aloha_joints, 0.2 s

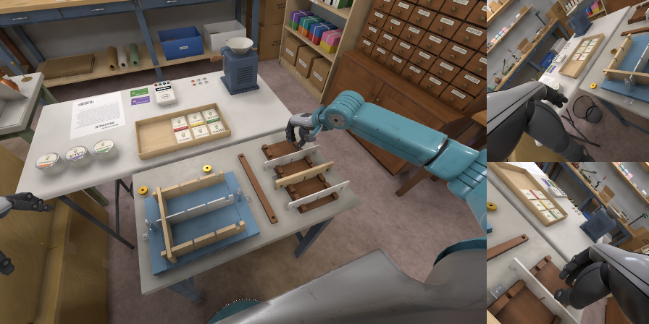R joints 32 58 -34 101 47 -57 25, 517 -360 121, 0 0 -100, 99 10 0, 18, tips 15 30 125, 24 63 125, 7 63 126. L joints 12 34 12 132 47 -98 0, 413 313 218, 1 0 -100, -94 34 -1, 96, tips 15 12 123, 21 -106 124, 4 -106 125. Torso joints 322. Base. Camera 133 -27 621, 58 -22 -79, -36 -93 0
[0.216, 0.589, 0.211, 2.299, 0.824, -1.711, -0.001, 1.00, 0.015, 0.012, 0.123, 0.021, -0.106, 0.124, 0.004, -0.106, 0.125, 0.554, 1.020, -0.593, 1.761, 0.818, -0.988, 0.436, 0.18, 0.015, 0.030, 0.125, 0.024, 0.063, 0.125, 0.007, 0.063, 0.126, 0.322, 0.000, 0.000, 0.000]

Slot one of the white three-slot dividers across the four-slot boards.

[0.216, 0.589, 0.211, 2.299, 0.823, -1.712, -0.001, 1.00, 0.015, 0.012, 0.123, 0.021, -0.106, 0.124, 0.004, -0.106, 0.125, 0.509, 1.010, -0.578, 1.678, 0.768, -0.922, 0.476, 0.19, 0.015, 0.030, 0.125, 0.024, 0.062, 0.125, 0.007, 0.063, 0.125, 0.322, 0.000, 0.000, 0.000]
